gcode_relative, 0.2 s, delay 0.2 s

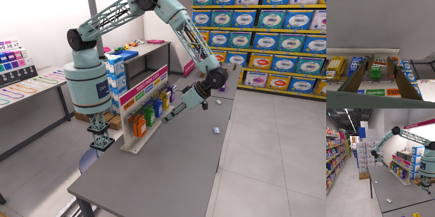R 743 -196 1030, -66 -6 -75, -5 -99 13, 53. Base. Camera 1068 -980 1574, -36 79 -50, 91 41 -1

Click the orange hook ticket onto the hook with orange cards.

G91 G1 X-17.7 Y-27.8 Z5.6 A3.2 B6.1 C0.3 S43.0
